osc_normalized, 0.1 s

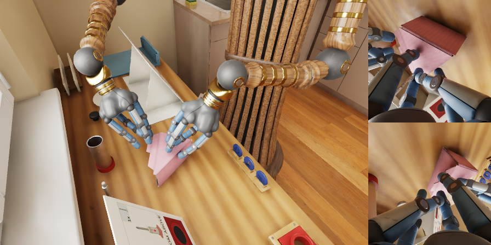R 674 -244 93, 9 53 -85, 14 83 53, 0, tips 0 28 160, 32 5 190, -1 37 191, -27 4 189. L 644 -112 84, 40 -43 -81, -79 28 -54, 0, tips 0 -27 161, 35 -8 189, -1 -35 190, -32 -4 189. Base. Camera 1064 134 646, -64 -34 -69, -44 90 -4

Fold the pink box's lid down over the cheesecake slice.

[0.003, 0.005, 0.005, -0.003, 0.001, -0.002, 1.00, 0.000, 0.000, 0.000, 0.000, 0.000, 0.000, 0.000, -0.009, -0.002, 0.000, 0.000, 0.000, 0.000, 0.000, 0.000, 0.000, 0.000, 0.000, 1.00, 0.000, 0.000, 0.000, 0.000, 0.000, 0.000, 0.000, 0.000, 0.000, 0.000, 0.000, 0.000, 0.000, 0.000, 0.000]
